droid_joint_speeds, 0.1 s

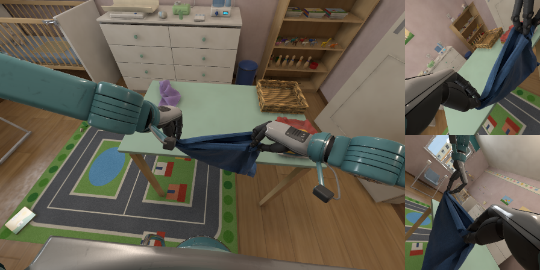R joints 58 72 -71 141 35 -30 39, 396 -124 1013, 29 34 -89, 58 68 45, 0, tips 15 39 126, 21 52 126, 4 54 127. L joints 112 43 -112 138 51 -70 90, 402 112 1014, 0 0 -100, -96 27 0, 0, tips 15 -40 125, 22 -53 126, 5 -51 126. Torso joints 328. Base. Camera 135 7 1377, 61 5 -79, 9 -100 0

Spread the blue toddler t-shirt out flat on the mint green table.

[-0.04, 0.00, -0.01, 0.00, -0.07, 0.06, 0.01, 1.00, 0.000, 0.000, 0.000, 0.000, 0.000, 0.000, 0.000, 0.000, 0.000, -0.01, 0.06, -0.02, 0.05, -0.03, 0.00, 0.00, 1.00, 0.000, 0.000, 0.000, 0.000, 0.000, 0.000, 0.000, 0.000, 0.000, 0.000, 0.000, 0.000, 0.00]
